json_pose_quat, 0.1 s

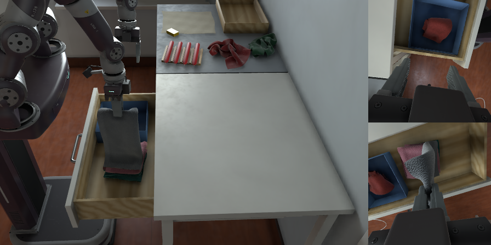R 339 -93 281, -1 -8 -100, -11 -99 8, 10. L 347 244 273, -5 -27 -96, -100 3 4, 69. Base. Camera 493 -956 1015, 5 74 -67, 100 -5 2
{"right": {"position": [0.339, -0.093, 0.281], "rotation": [0.041, 0.998, -0.056, -0.002], "gripper": 0.010}, "left": {"position": [0.347, 0.244, 0.273], "rotation": [0.114, 0.693, -0.707, 0.082], "gripper": 0.069}, "base": [0.000, 0.000, 0.000]}

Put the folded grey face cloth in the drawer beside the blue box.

{"right": {"position": [0.340, -0.078, 0.271], "rotation": [0.040, 0.998, -0.056, -0.003], "gripper": 0.005}, "left": {"rotation": [0.115, 0.693, -0.707, 0.082]}}
